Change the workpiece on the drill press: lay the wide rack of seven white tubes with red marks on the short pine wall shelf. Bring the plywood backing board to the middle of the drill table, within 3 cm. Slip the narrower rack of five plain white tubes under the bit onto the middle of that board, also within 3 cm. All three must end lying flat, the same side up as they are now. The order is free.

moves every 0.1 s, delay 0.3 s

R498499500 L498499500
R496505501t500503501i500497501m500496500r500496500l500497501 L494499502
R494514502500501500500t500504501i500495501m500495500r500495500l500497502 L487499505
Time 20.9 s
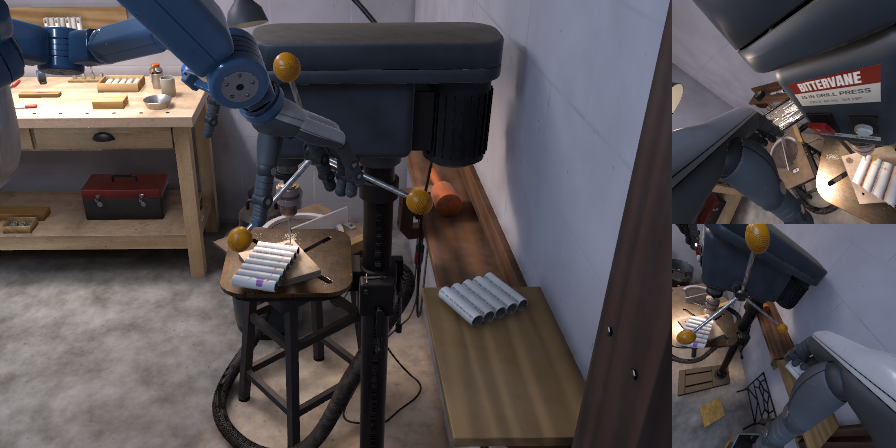C529 R482624504500600501571499571136t521485675i530648677m506649678r482650673l460647646e400484435 L436647654500600500429500429136t521516675i530351677m506351678r482350673l460353646e321613692

R490528503500503500500t500505501m500495500r500495500 L478499510
R487540505500504500500t500504501i500495500m500495500r500495500 L470499515
R485549506500504499500t500504501i500499500m500499500l500498501 L464499519
R484553507500504499500t500513502i500494501m500497500l500497502e555522522 L461500519e463498515
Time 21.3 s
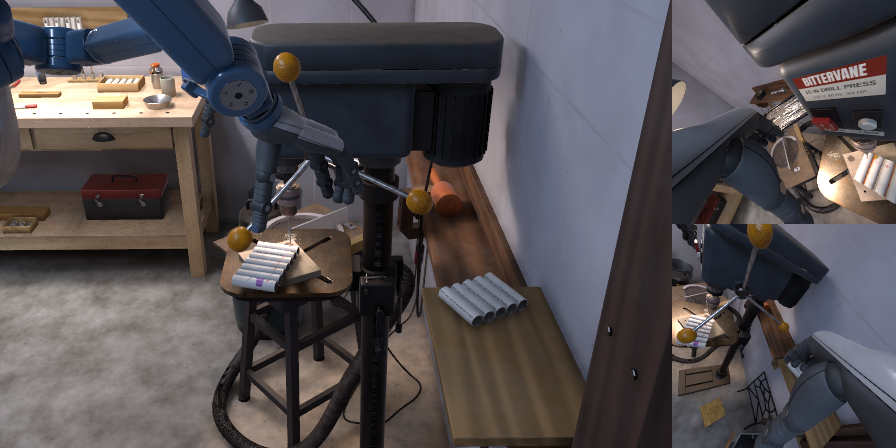C529 R480633505499600501573500569132t521490677i530643678m506644678r482644673l460644647e406484437 L430647657501600500429500429136t521516675i530351677m506351678r482350673l460353646e317613694

R481554508500505500500t500501500i500499500m500499500l501500500 L462499518
R479553511500505500500t500506501i500495501m500497500l500498501 L465499517
R478552514500505499500t500495498i500502499m500499500 L471499513
R476550515500505499500t500503500i500499500m500498500e552550515 L478499509
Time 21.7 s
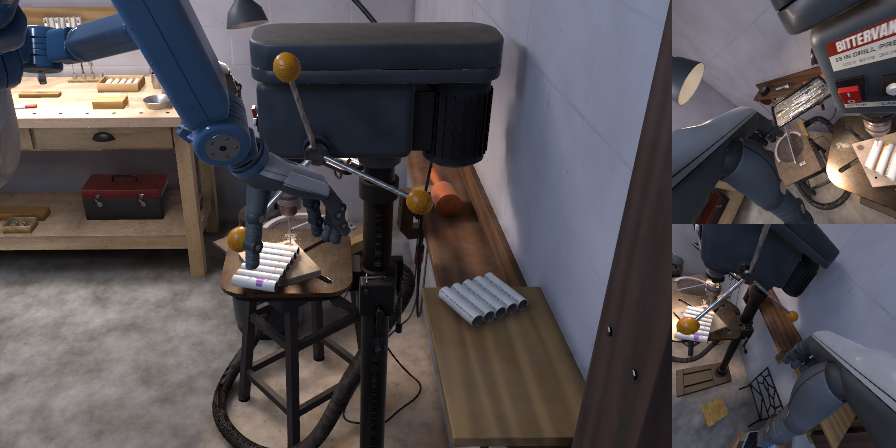C529 R473655509499600501577500563122t521496678i530639679m506641678r482641673l461642649e426493444 L416647665501600500429501429136t521516675i530351677m506351678r482350673l460353646e301613700

R474548517500506500500t500495499i500503499m500501500e546556510 L487499505
R472547520500506500500e539565501
R472542521500506499500m500501500e529570492
R473535521500505499500
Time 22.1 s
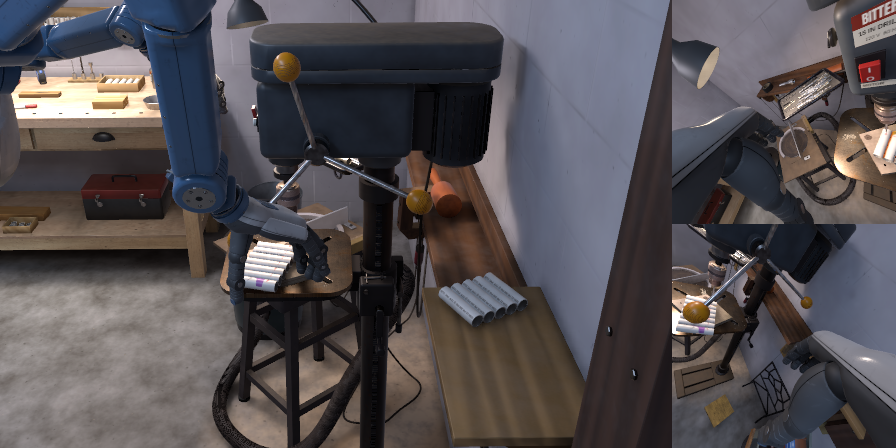C529 R464676515500600501582500557124t521495677i530639678m506640678r482641673l460641649e447512449 L408647668501600500429501429136t521516675i530351677m506351678r482350673l460353646e291613703

R474529520500505500500
R477522517501504500500
R481516515501503500500
R484512514501503499500e491552479
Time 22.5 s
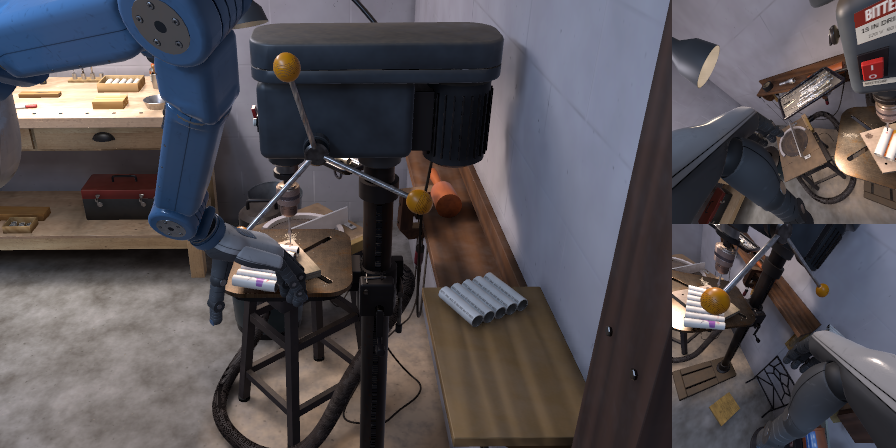C529 R455690523500600500586500551127t521493677i530640678m506641678r482641673l460641649e455541443 L409647668500600500429500429136t521516675i530351677m506351678r482350673l460353646e291613703

R486512513501503499500e487553476
R486512513500503500500e476559470
R487511513501502500500e467564467
R487509512501502500500e462565471
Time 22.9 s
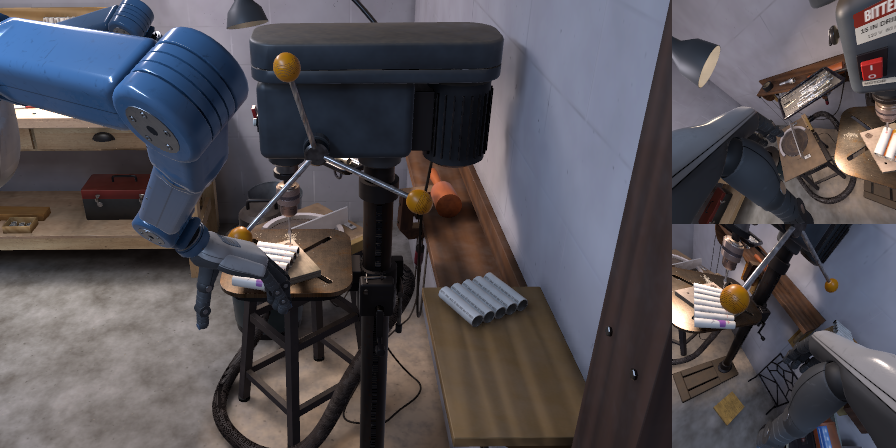C529 R448698530500600500589500546127t521493677i530640678m506641678r482641673l460641649e451564434 L408647669500600500429500429136t521516675i530351677m506351678r482350673l460353646e291613703

R486509510500503499500e464561476
R486507513501503499500e467558486
R486508513501503500500
R486509514501503500500
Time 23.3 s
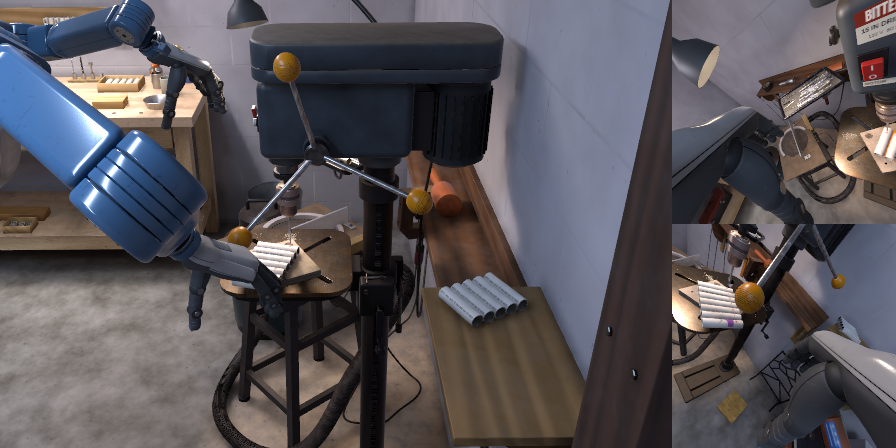C529 R444702534500600500590500543127t521493677i530640678m506641678r482641673l460641649e437589422 L408647668500600500429500429136t521516675i530351677m506351678r482350673l460353646e291613703

R482511519500504500500
R478512524500505499500
R474513528500505499500
R472512532501506500500e467567528
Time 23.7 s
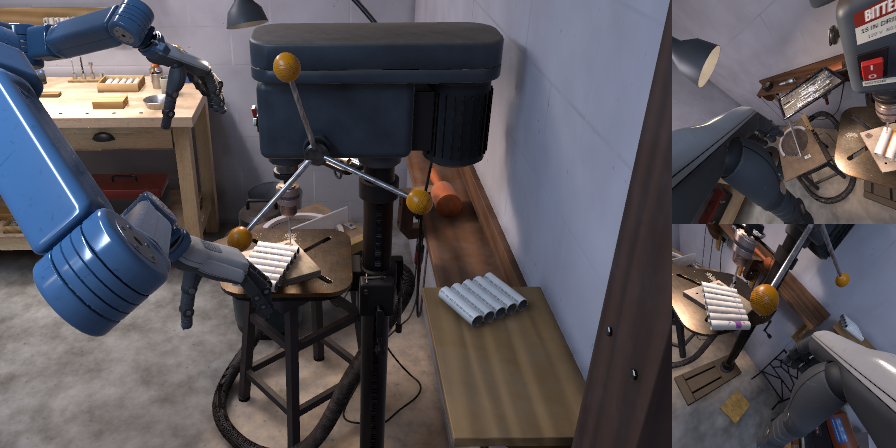C529 R438706541500600500592500539127t521493677i530640678m506641678r482641673l460641649e425612421 L408647669500600500429500429136t521516675i530351677m506351678r482350673l460353646e291613703

R471511536501507500500e468566536
R471509540500507500500e467565544
R471508543500508500500e466562551
R473506547500509500500e467558558
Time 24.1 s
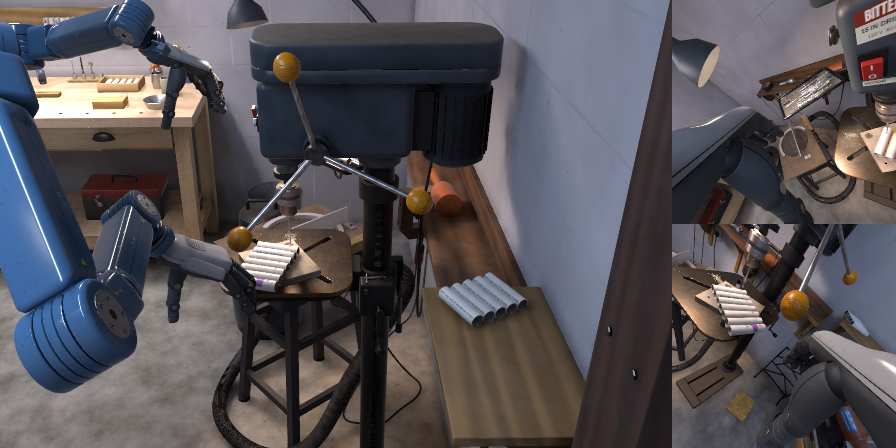C529 R426712556500600501596499529127t521493677i530640678m506641678r482641673l460641649e410640431 L408647668500600500429500429136t521516675i530351677m506351678r482350673l460353646e291613703

R474503550500510500500e469553565
R479499553500511500500e472547572
R486496555500511500500e476539576
R497494555500512500500e483530577
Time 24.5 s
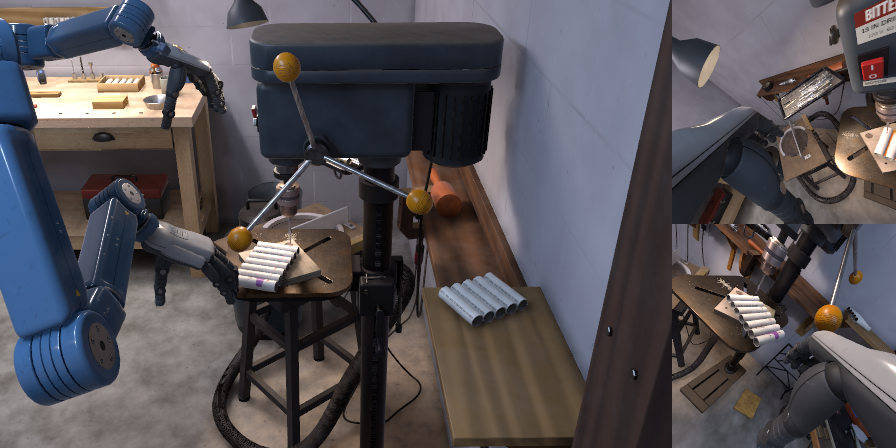C529 R417714574501600500598499517127t521493677i530640678m506641678r482641673l460641649e396665455 L408647669500600500429500429136t521516675i530351677m506351678r482350673l460353646e291613703

R510492553500513500500e491521575
R526492546500513500500e500512568
R540493537501513500500e508505556
R549495526501511500500e515500543
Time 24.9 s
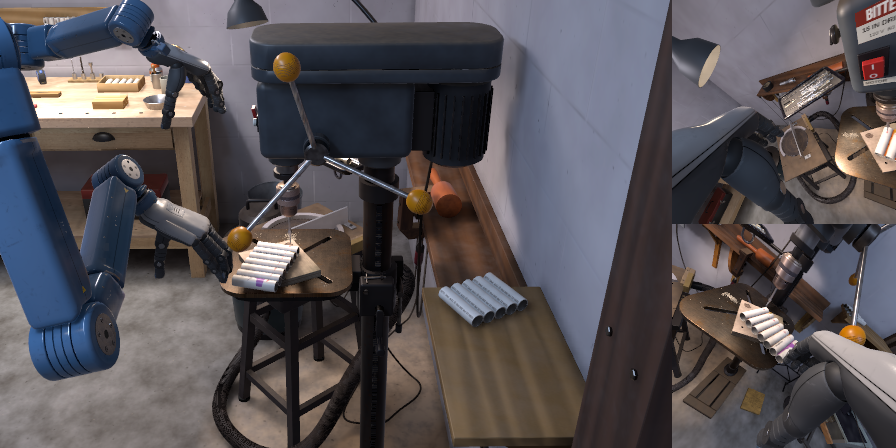C529 R417712600501600499600499497127t521493677i530640678m506641678r482641673l460641649e388678486 L408647669500600500429500429136t521516675i530351677m506351678r482350673l460353646e291613703

R554496516501510500500e519496532
R555498508501508500500e521494523
R553500504501507499500e520493516
R544501501501505499500e518494512
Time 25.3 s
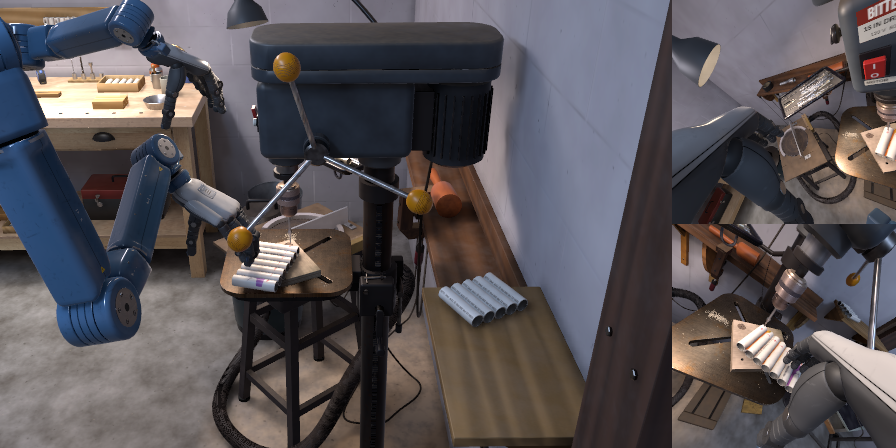C529 R434710610499600499598501482127t521493677i530640678m506641678r482641673l460641649e393679505 L408647669500600500429500429136t521516675i530351677m506351678r482350673l460353646e291613703

R532500500501504498500
R518499498
R507499498500501498500
hold
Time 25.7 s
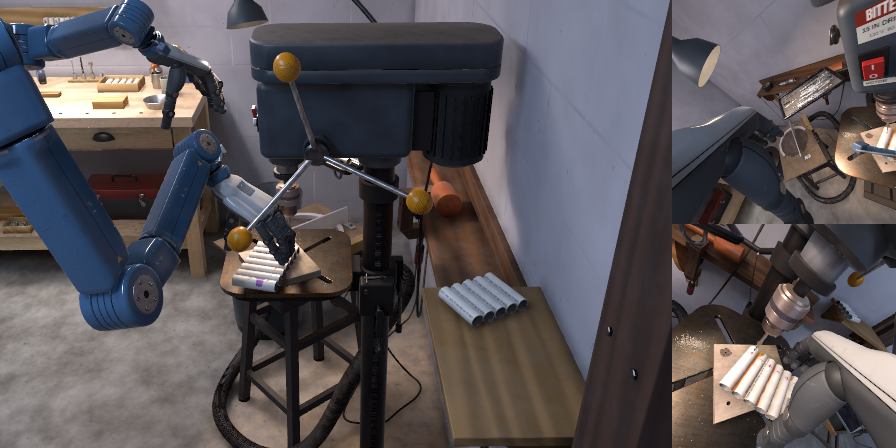C529 R454711612499600500596501474127t521493677i530640678m506641678r482641673l460641649e400677511 L408647669500600500429500429136t521516675i530351677m506351678r482350673l460353646e291613703

hold
hold
hold
hold
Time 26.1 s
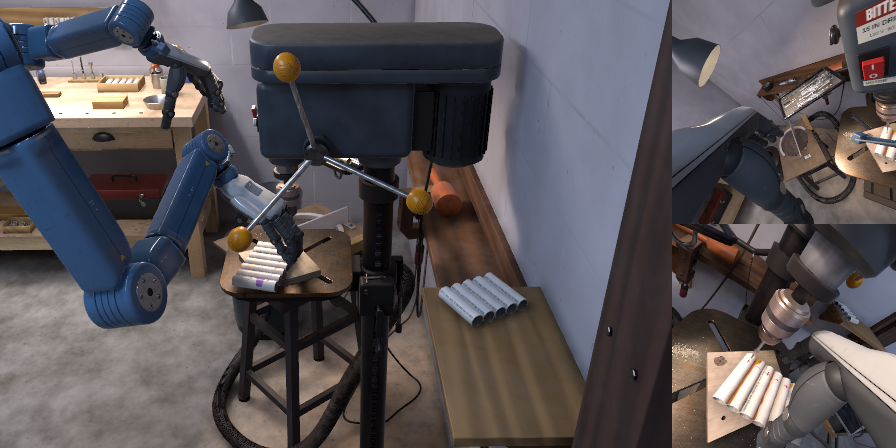C529 R455711612500600500596500473127t521493677i530640678m506641678r482641673l460641649e401677511 L408647669500600500429500429136t521516675i530351677m506351678r482350673l460353646e291613703

R500499498 L499498498
hold
R499498498
hold
hold
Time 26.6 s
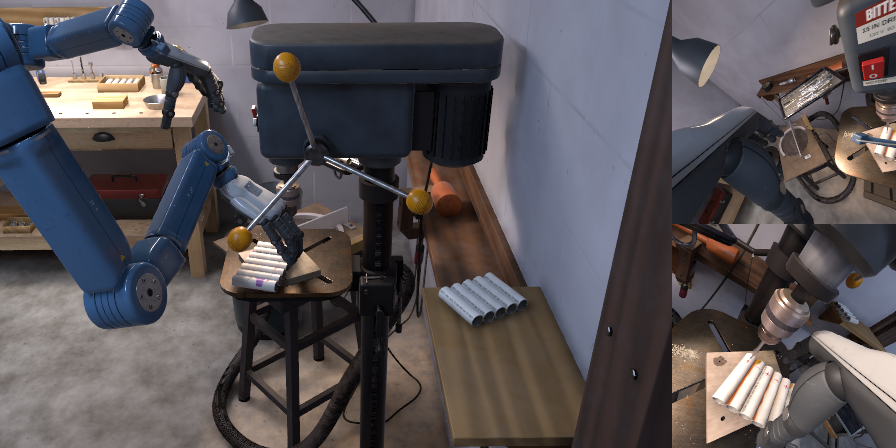C529 R455711611500600500596500473127t521493677i530640678m506641678r482641673l460641649e401677511 L408647669500600500429500429136t521516675i530351677m506351678r482350673l460353646e291613703

R500506500t500501500i500499500m500499500r500499500l500501499
R500512501t500502500i500498500l501500500
R500518501t500507501i500495501m500498500
R499519500t500499500i500499500m500499500l500502499
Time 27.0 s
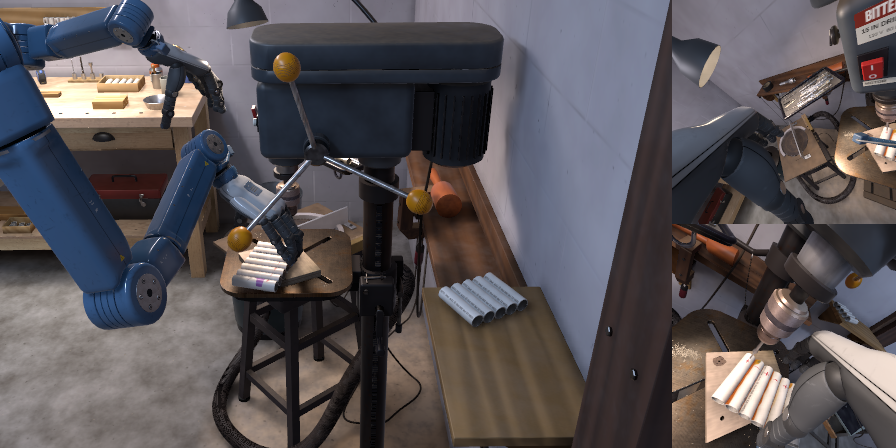C529 R455711611500600500596500473126t521493677i530640678m506640678r482641673l460641649e400677511 L408647668500600500429500429136t521516675i530351677m506351678r482350673l460353646e291613703

R499517499t500498499i500501500l500499501
R499512499t500497499
R499505499501500500500
hold
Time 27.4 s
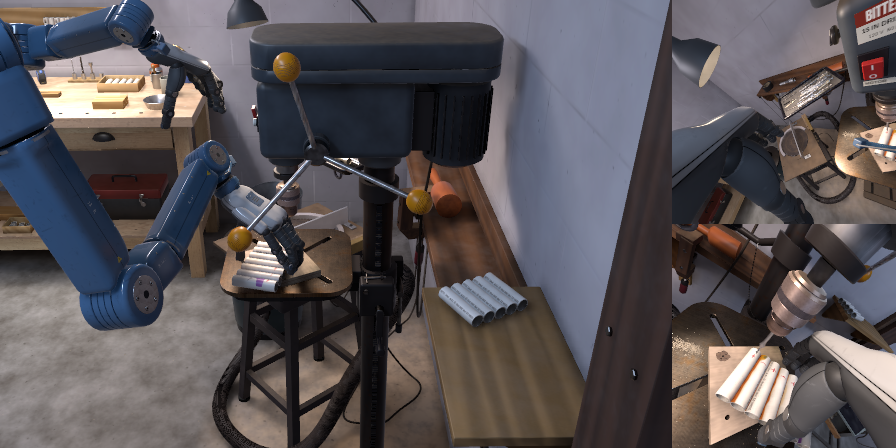C529 R455719612500600499596500473123t521494677i530638678m506639678r482640673l461641649e398677510 L408647669500600500429500429136t521516675i530351677m506351678r482350673l460353646e291613703

hold
Rt500502500i500498500m500498500r500498500l500503499
Rt500506500i500495500m500495500r500495500l500500501
Rt500509500i500492500m500492500r500492500l500496502
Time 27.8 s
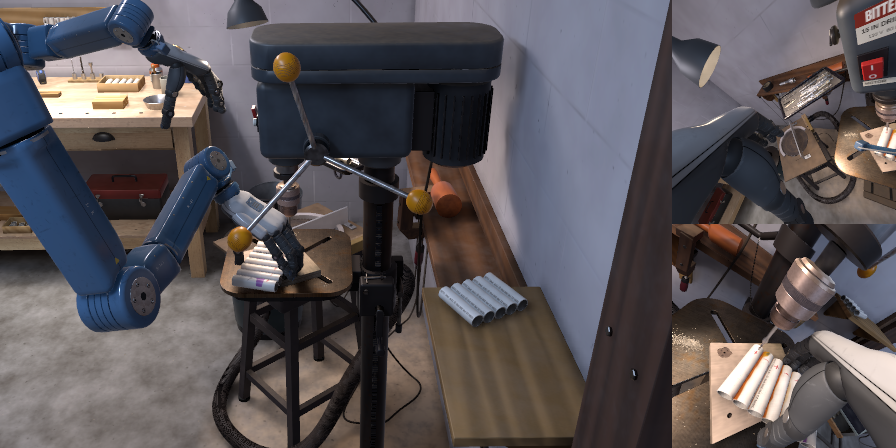C529 R455721612500600500596500473123t521494677i530638678m506639678r482640673l460641649e398678510 L408647668500600500429500429136t521516675i530351677m506351678r482350673l460353646e291613703

Rt500510500i500491500m500490500r500490500l500493503
Rt500510500i500490500m500489500r500490500l500493503
Rt499500500i500490500m500489500r500490500l500493503
Rt500505500i500499500m500499500r500495500l500493503
Rt500519501i500496501m500499500r500499500l501494502
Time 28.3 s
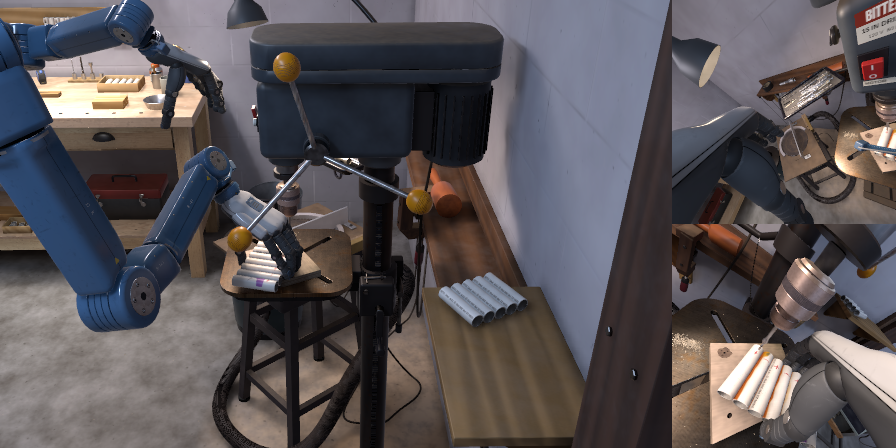C529 R455721612500600500596500473101t522504676i530627678m506627678r482627673l460633653e398678510 L408647669500600500429500429136t521516675i530351677m506351678r482350673l460353646e291613703

Rt501533499i500492500m500498499r500499500
Rt500532498i500486500m500493499r500497500
Rt500529498i500483500m500489499l500499500
Ri500482500m500487499l500498500
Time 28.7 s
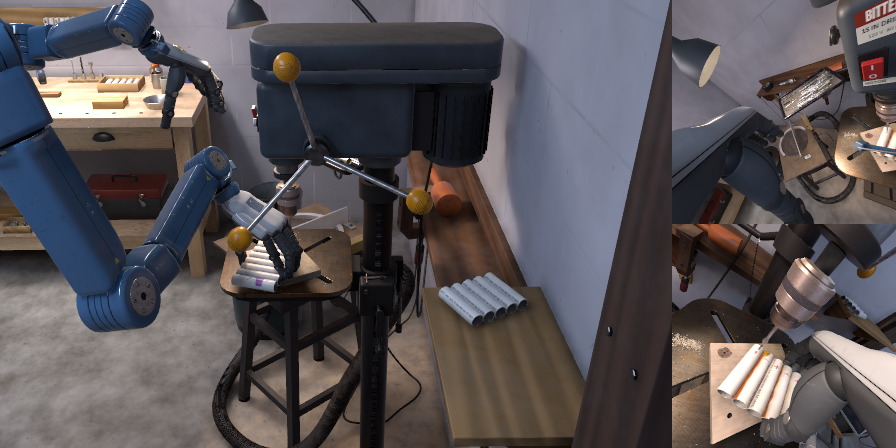C529 R455721612500600500596500473098t522508677i529627678m506628678r482627673l461626655e398678510 L408647669500600500429500429136t521516675i530351677m506351678r482350673l460353646e291613703

R500497499
Rt499527498m500488499
hold
hold
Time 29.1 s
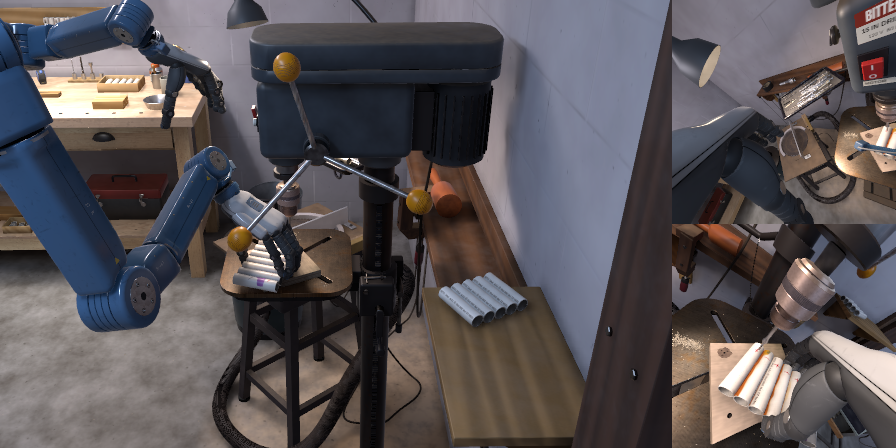C529 R455721612500600500596500473096t523510677i529626678m505628678r482628672l461624655e398678510 L408647669500600500429500429136t521516675i530351677m506351678r482350673l460353646e291613703

hold
hold
R498498499
hold
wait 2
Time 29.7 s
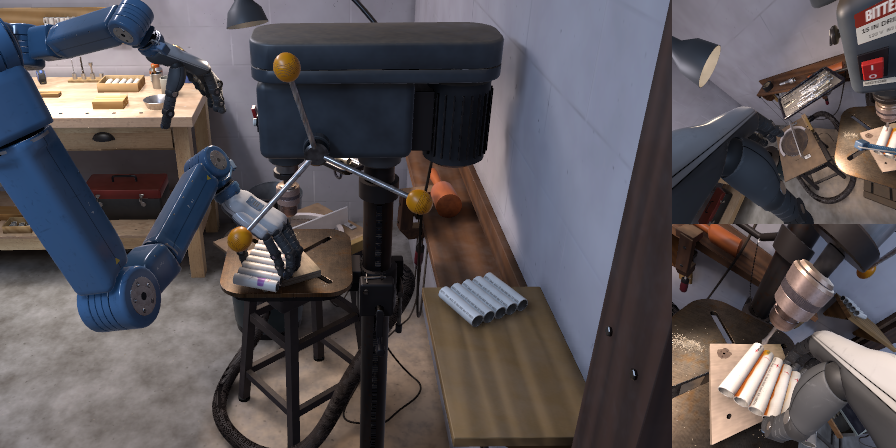C529 R455720612500600500596500473096t522510677i529626678m505628678r482628672l461624655e398678510 L408647669500600500429500429136t521516675i530351677m506351678r482350673l460353646e291613703

R490498499e500500502
R478498498e495502500
R465497494e487504496
R456496489500499500500e481505491
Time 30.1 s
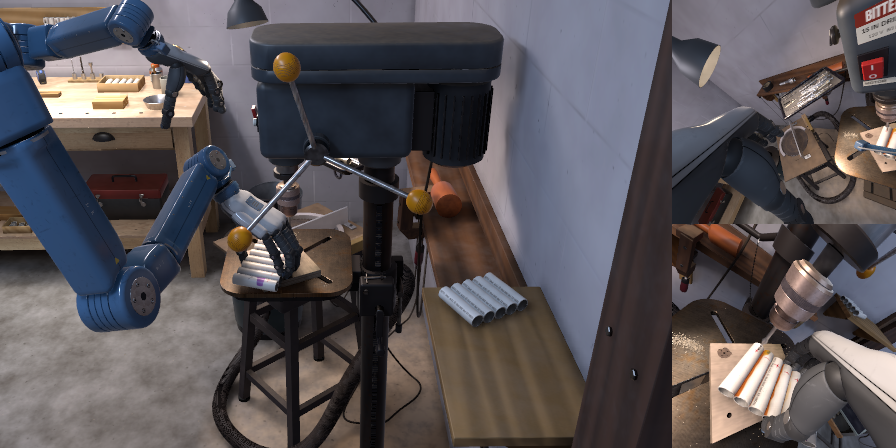C529 R452720612500600500596500473096t522509677i529626678m505628678r482628672l461624655e398678509 L408647669500600500429500429136t521516675i530351677m506351678r482350673l460353646e291613703

R452494481e479505483
R452493473499498500500t498528498m501489499e480505477
R455492466e471506472
R459491461499498501500e460505469
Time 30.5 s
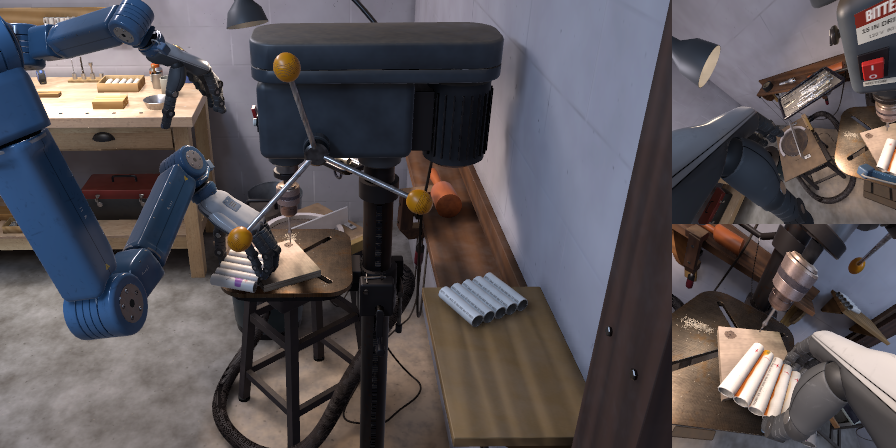C529 R435718607501600501597499474096t522509677i529626678m505628678r482628672l461624655e390680504 L408647669500600500429500429136t521516675i530351677m506351678r482350673l460353646e291613703

R466489456499498501500e452503465
R475487451499498501500e452499461
R486486447499498501500e458495458
R498485445499497500500e462491458
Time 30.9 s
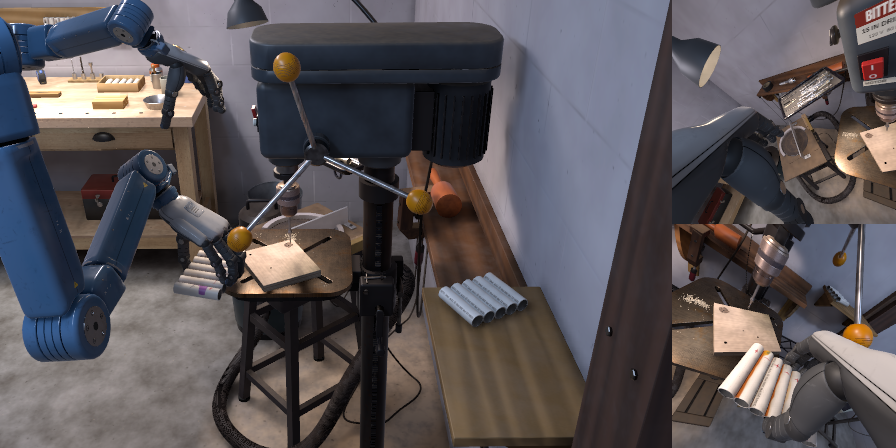C529 R419714590500600500597500477096t521509676i529626678m506628678r482628672l461624655e374681489 L408647669500600500429500429136t521516675i530351677m506351678r482350673l460353646e291613703

R511485446498497499500e466490462
R520486448498498499500e476488466
R527486452499498499500
R532486455499498499500t501528498
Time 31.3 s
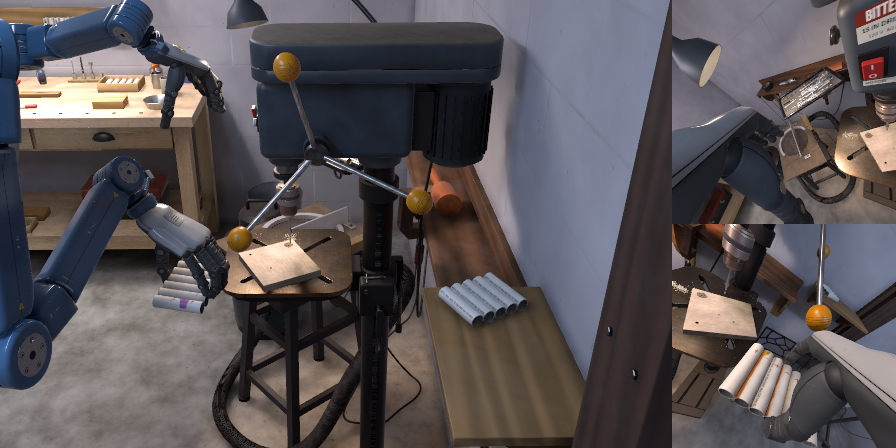C529 R418709571500600500598500481096t521509676i529626678m506628678r482628672l461624655e357678471 L408647668500600500429500429136t521516675i530351677m506351678r482350673l460353646e291613703

R536486457499498499500e520485466
R538487459e522484468
R539487461499499499500e523483470
R540488463499498499500e522483473
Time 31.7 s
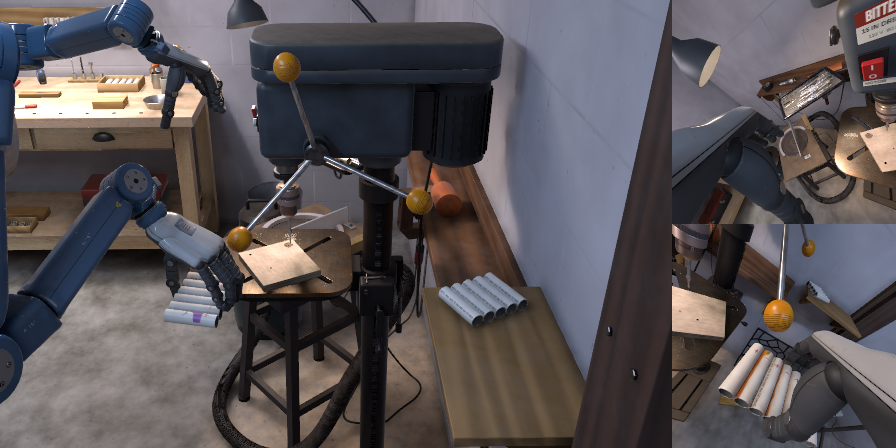C529 R433703550500600499599500485096t521509676i529626678m506628678r482628672l461624655e358671455 L408647668500600500429500429136t521516675i530351677m506351678r482350673l460353646e291613703

R542488465499498499500e522484476
R543488466e522484478
R544488467499499498500e522484480
R544488468499498498500e522484482
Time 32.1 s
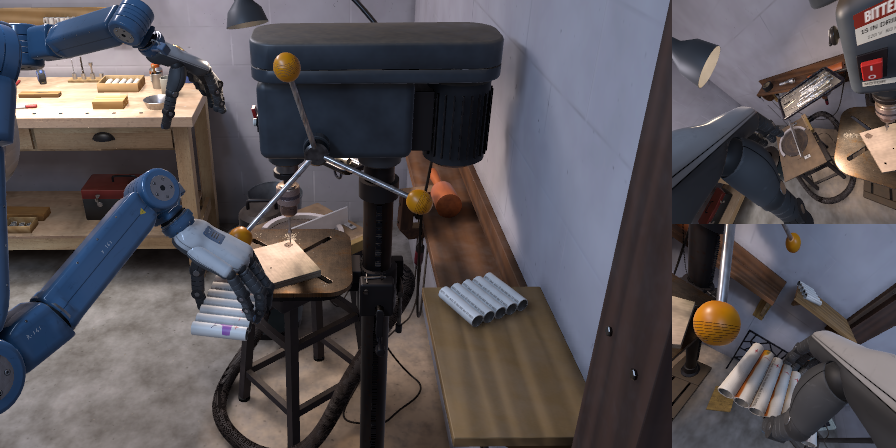C529 R448699536499600499599500487096t521509676i529626678m506628678r482628672l461624655e366663442 L408647668500600500429500429136t521516675i530351677m506351678r482350673l460353646e291613703

R545488469e522485485
R546489470499499498500e522485487
R546490471499499498500e523485489
R546489471499499499500
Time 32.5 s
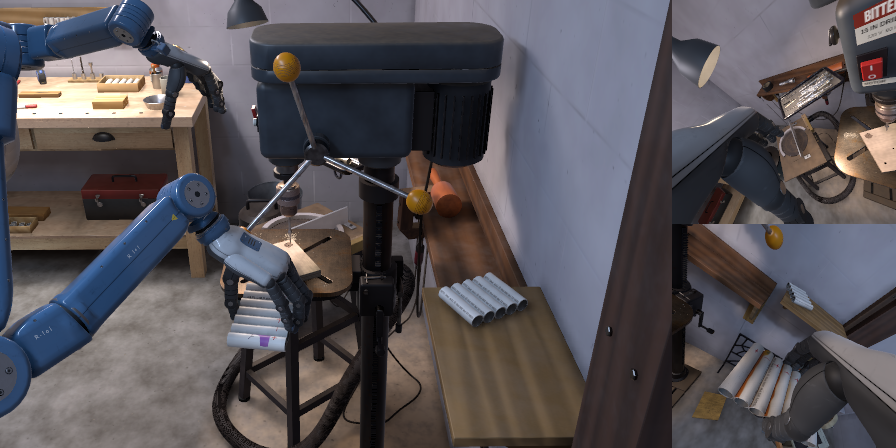C529 R467695522500600498599500489096t521509676i529626678m506628678r482628672l461624655e375656433 L408647668500600500429500429136t521516675i530351677m506351678r482350673l460353646e291613703

R546489472500499499500
R547490473500498498500
R547490474e525486495
R548490474499499498500e528485496
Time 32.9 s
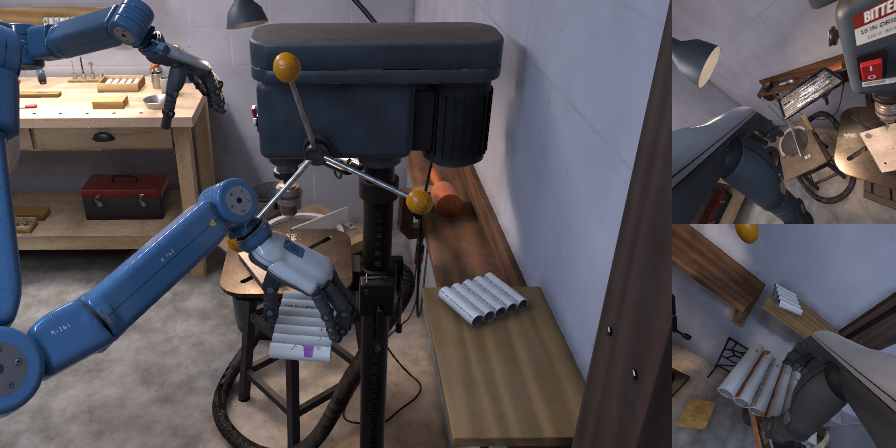C529 R490691509499600498600500492096t521509676i529626678m506628678r482628672l461624655e384650428 L408647668500600500429500429136t521516675i530351677m506351678r482350673l460353646e291613703

R548490474499499498500e528486498
R548491475499499498500
R548491475499498498500
R549491476
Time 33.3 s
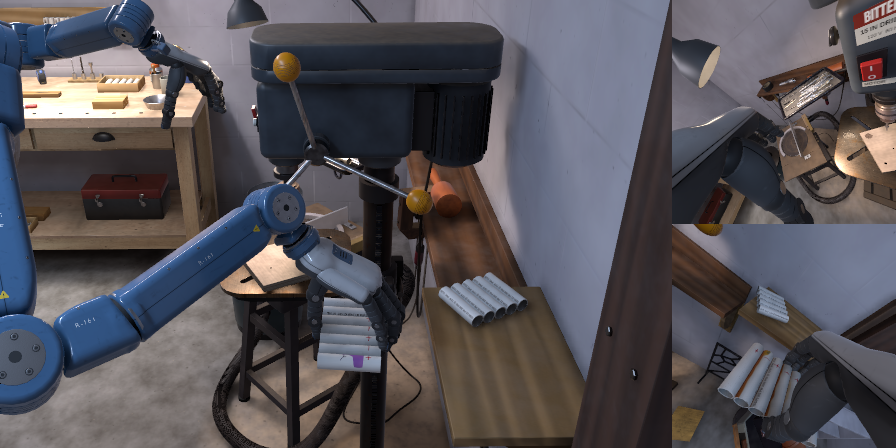C529 R508688499500600497600500494096t521509676i529626678m506628678r482628672l461624655e395643426 L408647668500600500429500429136t521516675i530351677m506351678r482350673l460353646e291613703

R549490476500499498500
R549491477500499498500e532483504
R549492477499498498500
R549492478499498498500
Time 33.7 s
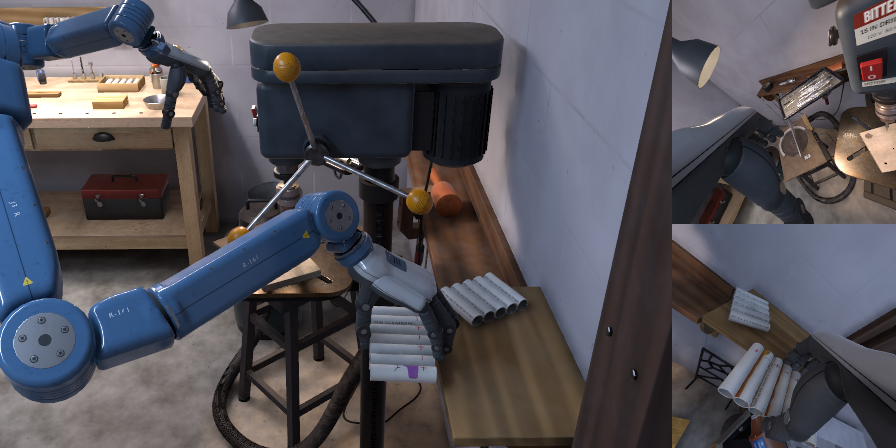C529 R530685489500600497600500497096t521509676i529626678m506628678r482628672l461624655e407637427 L408647668500600500429500429136t521516675i530351677m506351678r482350673l460353646e291613703

R546493479
R541493481499499498500
R530494486
R519496491
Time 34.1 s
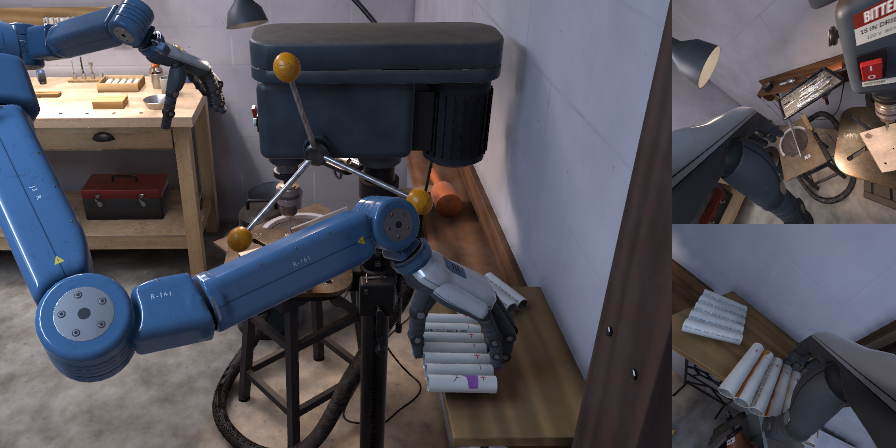C529 R551682479500600497600500500096t521509676i529626678m506628678r482628672l461624655e420629429 L408647668500600500429500429136t521516675i530351677m506351678r482350673l460353646e291613703

R507498495
hold
R497499500
hold
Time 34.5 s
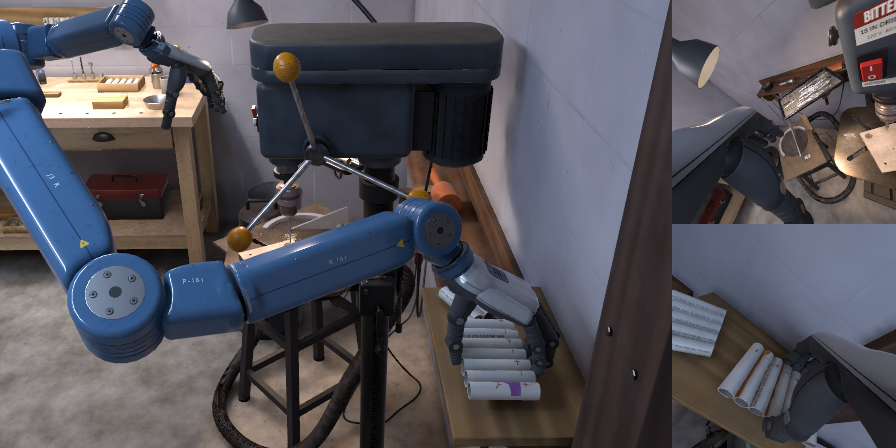C529 R561681475501600497600499501096t521509676i529626678m506628678r482628672l461624655e427626431 L408647668500600500429500429136t521516675i530351677m506351678r482350673l460353646e291613703

hold
hold
R498499501
R497499501
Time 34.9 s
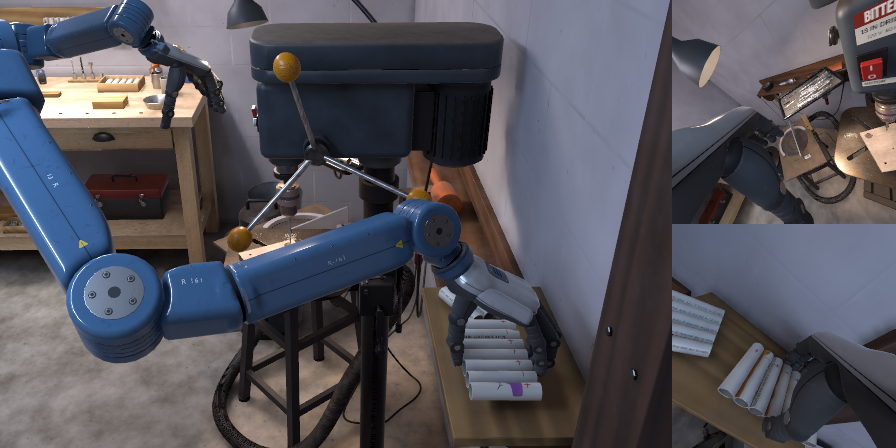C529 R561681475502600496600498501096t521509676i529626678m506628678r482628672l461624655e427626431 L408647668500600500429500429136t521516675i530351677m506351678r482350673l460353646e291613703

hold
hold
hold
hold
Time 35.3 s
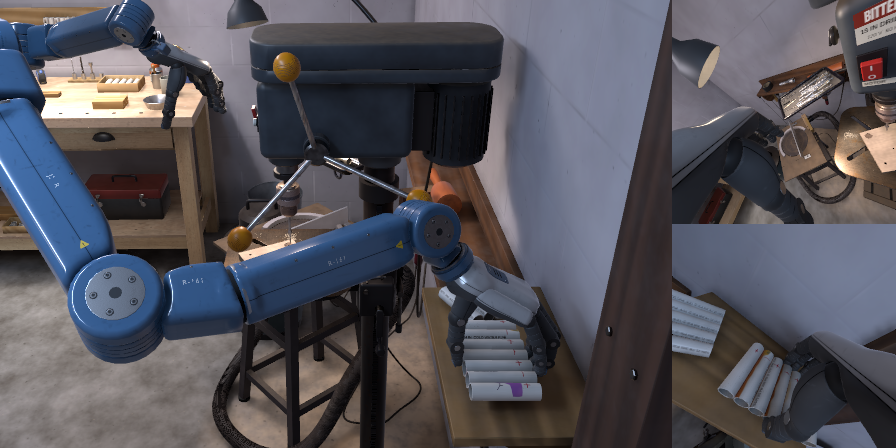C529 R561681475502600496600498501096t521509676i529626678m506628678r482628672l461624655e426626431 L408647668500600500429500429136t521516675i530351677m506351678r482350673l460353646e291613703

R498502497499499499500
R497506493
R496513493499500499500
R498515496
R498514499t502528498i501484500m499489499
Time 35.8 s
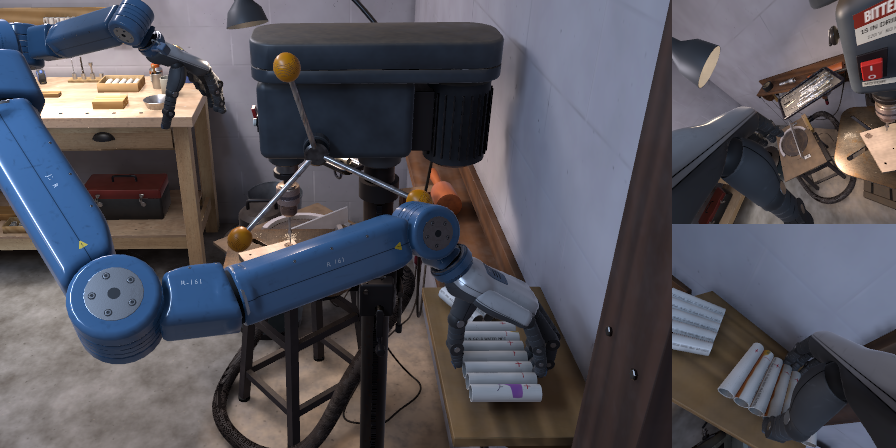C529 R561683474502600495600498501096t521509676i529626678m506628678r482628672l461624655e425627431 L408647668500600500429500429136t521516675i530351677m506351678r482350673l460353646e291613703

R498509500t501521499i501488500m499491499r500496500
R497504501t500507500i500496500m500497500r500499500
Rt499500500i499500500m501501500r500501500
R498498500t499500500i499501500l500501500
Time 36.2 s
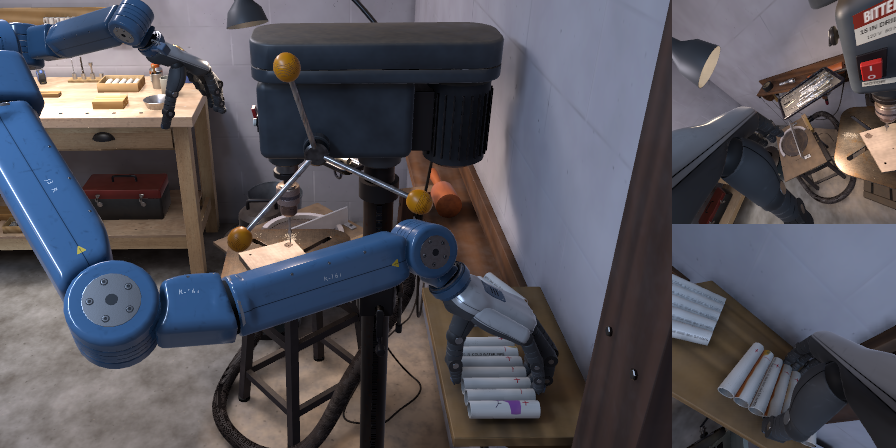C529 R561690473503600495600497501096t522509676i530626678m505627678r483628672l461624655e424629432 L408647668500600500429500429136t521516675i530351677m506351678r482350673l460353646e291613703

Rt499500500i500501500m501501500r500501500
Ri500501500m501501500r500501500l501500501
Rt500498500i500503500m500503500r500503500
Rt500492500i500507500m500507500r500506500l500506498
